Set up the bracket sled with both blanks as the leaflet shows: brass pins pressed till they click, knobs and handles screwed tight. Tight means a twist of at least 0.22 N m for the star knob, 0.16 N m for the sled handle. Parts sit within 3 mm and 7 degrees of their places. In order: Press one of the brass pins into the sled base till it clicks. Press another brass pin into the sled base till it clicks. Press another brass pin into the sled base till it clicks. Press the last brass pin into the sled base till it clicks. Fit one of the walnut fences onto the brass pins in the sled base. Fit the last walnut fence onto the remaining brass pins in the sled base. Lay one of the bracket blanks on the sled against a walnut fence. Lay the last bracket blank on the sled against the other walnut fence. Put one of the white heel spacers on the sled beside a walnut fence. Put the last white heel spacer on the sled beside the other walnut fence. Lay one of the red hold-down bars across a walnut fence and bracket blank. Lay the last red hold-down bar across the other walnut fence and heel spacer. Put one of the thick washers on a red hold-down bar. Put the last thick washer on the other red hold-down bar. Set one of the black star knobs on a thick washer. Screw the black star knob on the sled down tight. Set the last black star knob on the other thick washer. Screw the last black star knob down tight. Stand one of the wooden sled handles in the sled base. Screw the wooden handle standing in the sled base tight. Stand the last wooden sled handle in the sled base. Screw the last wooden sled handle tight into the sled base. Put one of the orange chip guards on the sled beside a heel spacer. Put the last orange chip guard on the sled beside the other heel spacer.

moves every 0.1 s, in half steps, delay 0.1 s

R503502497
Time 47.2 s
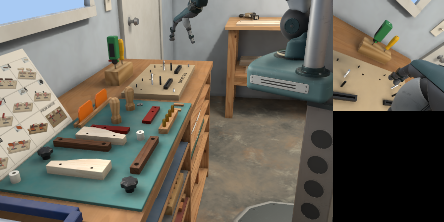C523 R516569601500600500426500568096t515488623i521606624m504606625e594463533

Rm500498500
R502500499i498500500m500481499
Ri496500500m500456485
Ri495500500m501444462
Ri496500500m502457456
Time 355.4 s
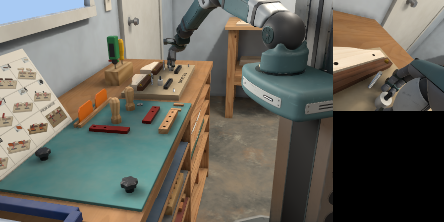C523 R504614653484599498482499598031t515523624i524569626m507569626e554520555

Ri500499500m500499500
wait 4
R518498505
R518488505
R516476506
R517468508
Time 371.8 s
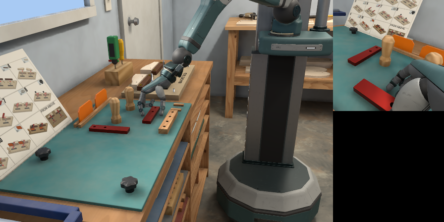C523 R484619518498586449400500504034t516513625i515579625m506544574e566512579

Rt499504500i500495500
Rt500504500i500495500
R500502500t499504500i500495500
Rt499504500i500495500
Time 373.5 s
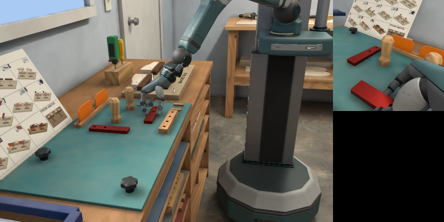C523 R484619518498586449400500504015t516524624i515563625m507544570e566512579

Rm500500497
R499482504
R495452512500502500500m500500497
R489426526500504500500t502524493i504477492m500500497
R484418546500508500500t503521494i503480493m500500497
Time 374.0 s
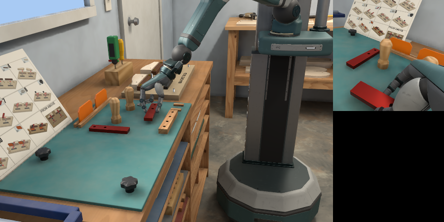C523 R483614519498586449400500505015t515524624i515563625m507544567e567509581

R480420562500510500500t503524493i503477491m500501497
R478426569500512500500t504526492i504475490
R477432575500512500500
R477440581500512500500
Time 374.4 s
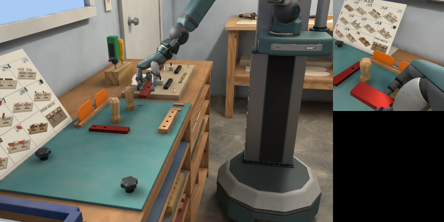C523 R479597531494586449401500512015t514524624i515563625m507545563e570496589

R479452589500514500500
R481464595500516500500
R482474600502516499500t507525492i498474489
R485486604502516499500
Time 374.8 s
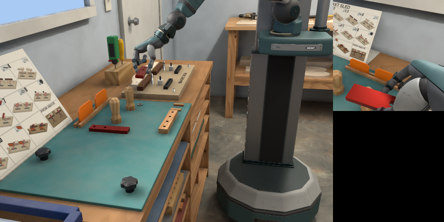C523 R475586550488585449403499523014t512525624i521563626m507545563e574488598

R488494605500518500500t509525492i496474488
R492498606500518500500t511525492i489475488
R497502607502518499500t514524492i491474487
R501504606502516499500t513526492i498474489
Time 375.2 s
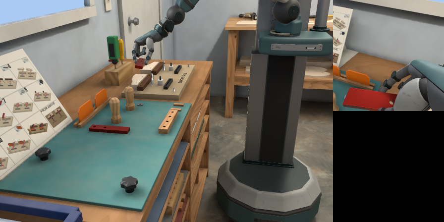C523 R472584573481586452406500535013t512525624i522563626m507545563e575484607

R503504599500516500500i502476490
R504506588500516500500t502527491i503477491
R505506576500512500500t500527491i498475488
R507506560502510499500i496474488
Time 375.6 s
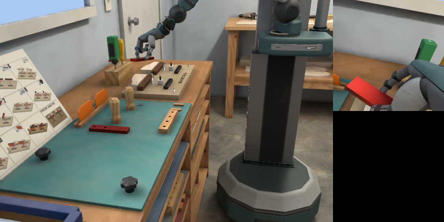C523 R473586594476586454411500546015t522524624i524563626m507545563e576481615

R505504540i500475489
R500500516500502500500
R499500504500502500500i503477491
R501500502
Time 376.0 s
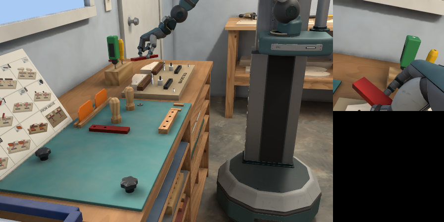C523 R474586602474586456414499551015t522524624i515563625m507545563e576481618

hold
Rt499526492 B501500500
B505500500
B512500500
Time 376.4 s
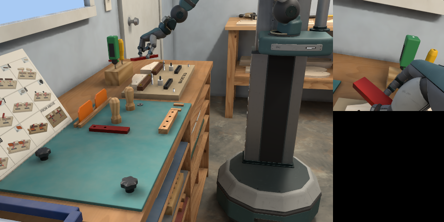C523 R474586603474586456414500551015t522524624i515563625m507545562e576481618

Rt498526492i504476490 B518500500
B524500500
B529500500
B535500500
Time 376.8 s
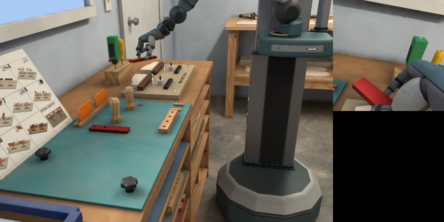C523 R472586597474586456414500551015t521524624i515563625m507545562e574481610

B540500499
Rt499526492 B545500499
B550500500
B554500500
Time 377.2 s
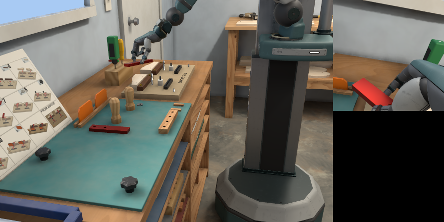C523 R469586581473586456414500551015t520524624i515563625m507545562e571481594

B558500499
B562500498
B565500500
Rt500526492i505475490 B567500500
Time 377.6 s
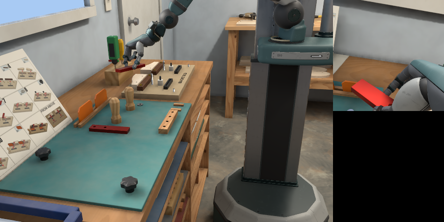C523 R462586557474585455414500551015t518524624i515563625m507545562e565481569

B569500500
B571500500
Rt506525492i493475488 B572500500
Rt511523492i489476488 B572500499
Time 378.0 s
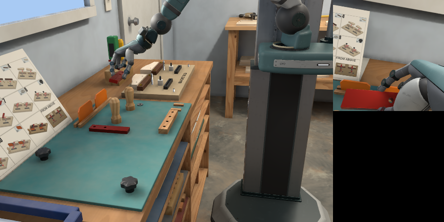C523 R455586527474586455414500551010t510528623i531560625m507545562e558481539

Rt515522493i493474488 B573500498
Ri501475489 B573500500
B572500500
Rt502527491i504477491 B570500500
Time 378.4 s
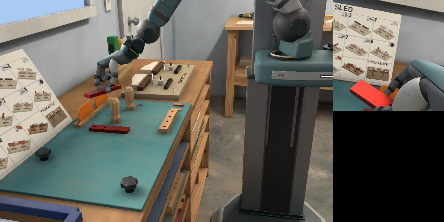C523 R446588495474586456414500551015t520524624i515563625m507545562e553479509

B567500500
Rt498527492 B565500500
B562500500
B560500500
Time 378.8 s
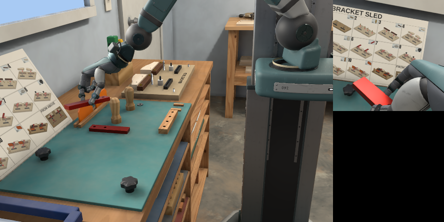C523 R440587466474586456414500551015t522524624i515563625m507545562e547478480

Rt498526492i504476490 B556500500
B551500500
B546500500
B542500500
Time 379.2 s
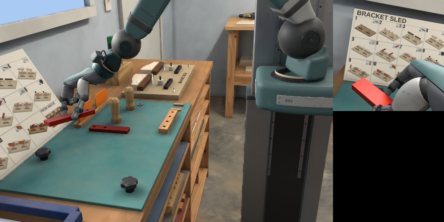C523 R435587445474586456414500551015t520525624i515563625m507545562e541478455

B537500499
B531500500
B526500500
B520500500
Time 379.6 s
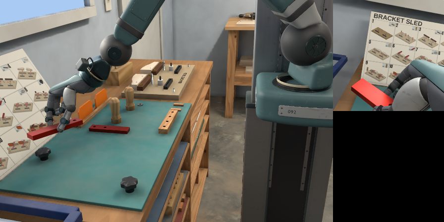C523 R430587426474586456414500551015t518525624i515563625m507545562e537478440

B514500500
B508500500
Rt500525492i505475490 B503500498
B500500493
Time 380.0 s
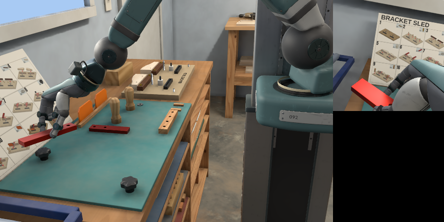C523 R429586420474586456414500551015t518525624i515563625m507545562e535478433

B499500484
B499500474
R504500491t508524492i493475488 B500500465
R504500493t511524492 B500500458
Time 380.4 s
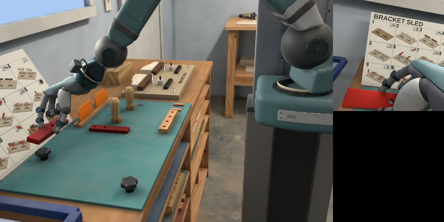C523 R428586427472586457417500555012t510526624i527561626m507545562e535478436

Rt513524492i494475488 B500500450
B500500442
R502498491i500475489 B500500436
Ri504477491 B500500431
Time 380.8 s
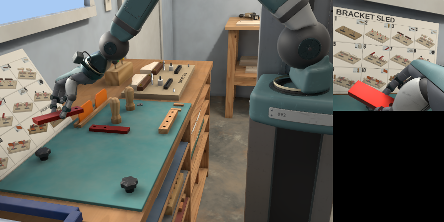C523 R426587452465586462426500567015t518524624i515562625m507545562e533478444

B500500427
Rt500527492 B500500423
R502500491 B500500421
Rt498526492 B500500419
